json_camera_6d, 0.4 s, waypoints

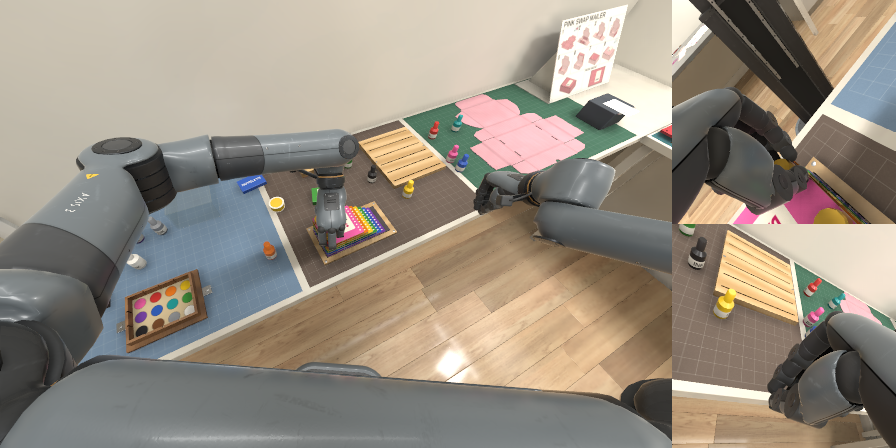R 354 -40 613, -1 55 83, -2 -83 55, 0, tips 16 41 123, 24 52 125, 6 50 124, -13 41 61. L -24 33 650, -1 59 80, -9 -80 59, 10, tips 26 -36 121, 25 -61 123, 6 -65 124, -14 -43 56. Base. Head 4 56. Camera 639, 0 -56 -83
{"right": {"position": [0.354, -0.040, 0.613], "rotation": [-1.000, 0.011, -0.014, -0.016, -0.834, 0.551], "gripper": 0.000, "thumb": [0.016, 0.041, 0.123], "index": [0.024, 0.052, 0.125], "middle": [0.006, 0.050, 0.124], "ring": [-0.013, 0.041, 0.061]}, "left": {"position": [-0.024, 0.033, 0.650], "rotation": [-0.996, 0.069, -0.057, -0.089, -0.801, 0.592], "gripper": 0.010, "thumb": [0.026, -0.036, 0.121], "index": [0.025, -0.061, 0.123], "middle": [0.006, -0.065, 0.124], "ring": [-0.014, -0.043, 0.056]}, "base": [0.000, 0.000, 0.000], "head": [0.068, 0.977]}

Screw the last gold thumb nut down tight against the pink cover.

{"right": {"position": [0.354, -0.040, 0.614], "rotation": [-1.000, 0.010, -0.015, -0.017, -0.834, 0.551], "gripper": 0.000, "thumb": [0.017, 0.045, 0.122], "index": [0.024, 0.050, 0.124], "middle": [0.006, 0.050, 0.123], "ring": [-0.013, 0.042, 0.061]}, "left": {"position": [-0.018, 0.032, 0.650], "rotation": [-1.000, 0.016, -0.021, -0.025, -0.809, 0.588], "gripper": 0.035, "thumb": [0.018, -0.020, 0.124], "index": [0.026, -0.072, 0.125], "middle": [0.006, -0.073, 0.125], "ring": [-0.013, -0.040, 0.066]}, "base": [0.000, 0.000, -0.003], "head": [0.067, 0.976]}
